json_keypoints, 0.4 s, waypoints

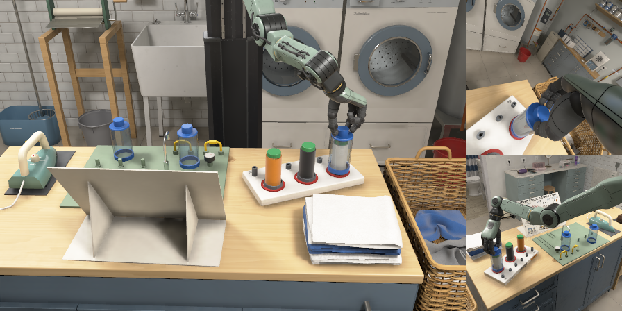R 646 301 1049, 0 0 -100, -45 89 0, 41, tips 19 26 148, 31 86 150, 8 87 150, -13 48 79. Camera 1926 -94 1725, -86 3 -51, 5 100 -2
{"arm": {"points": [646.1, 300.8, 1169.0, 660.3, 273.4, 1049.0, 632.4, 328.2, 1049.0], "thumb": [19.2, 25.9, 148.4], "index": [31.1, 86.1, 149.9], "middle": [8.4, 86.8, 149.6], "ring": [-13.3, 48.4, 79.4]}}

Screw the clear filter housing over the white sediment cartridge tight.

{"arm": {"points": [646.6, 301.1, 1168.6, 657.4, 278.7, 1048.7, 636.2, 323.3, 1048.6], "thumb": [19.3, 29.1, 148.4], "index": [31.1, 77.7, 149.9], "middle": [8.4, 78.6, 149.6], "ring": [-13.2, 48.3, 79.0]}}
